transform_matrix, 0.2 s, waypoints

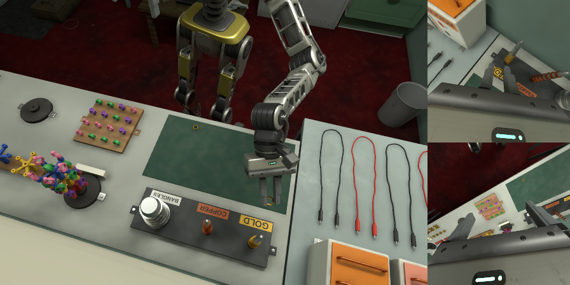R 402 35 401, 0 0 -100, 0 100 0, 110. L 579 524 155, 55 44 -71, 62 -78 0, 21. Base. Camera 799 484 759, -42 -24 -88, -51 86 1
right matrix: -1.000 0.000 0.001 0.402 0.000 1.000 0.000 0.035 -0.001 0.000 -1.000 0.401; gripper: 0.110
left matrix: 0.557 0.623 0.549 0.579 0.441 -0.782 0.440 0.524 0.704 -0.003 -0.710 0.155; gripper: 0.021
base: 0.000 0.000 0.000

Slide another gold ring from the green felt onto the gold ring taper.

right matrix: -1.000 0.000 0.000 0.402 0.000 1.000 0.000 0.035 0.000 0.000 -1.000 0.401
left matrix: 0.563 0.602 0.566 0.623 0.424 -0.798 0.428 0.532 0.710 -0.001 -0.704 0.176; gripper: 0.000
